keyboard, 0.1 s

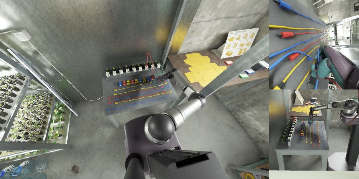R 229 832 601, -34 84 43, -78 0 -62, 11, tips 17 28 107, 18 64 108, 6 44 74, -10 40 66, -21 39 59. Base. Head -12 58. Camera 855, 0 85 53, 100 0 0

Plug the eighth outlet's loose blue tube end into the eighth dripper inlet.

> f4 thumb 1 0 0
